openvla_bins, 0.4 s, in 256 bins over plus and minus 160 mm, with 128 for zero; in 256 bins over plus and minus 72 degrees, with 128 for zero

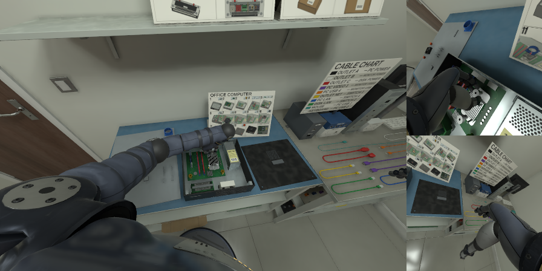R 513 147 338, 0 65 76, 37 -71 60, 96, tips 15 -12 123, 21 106 124, 4 106 125, -13 107 122, -28 104 102. L 50 93 789, 19 68 71, 93 10 -34, 16, tips 15 -31 125, 24 -61 126, 6 -61 126, -10 -40 66, -21 -39 59. Base. Camera 726, 0 -65 -76

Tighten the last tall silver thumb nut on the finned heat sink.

128 128 128 128 128 128 255 128 128 128 128 128 128 128 128 128 128 128 128 128 128 128 128 127 128 129 161 170 0 131 104 116 126 140 123 128 139 122 128 128 125 129 128 125 128 128 128
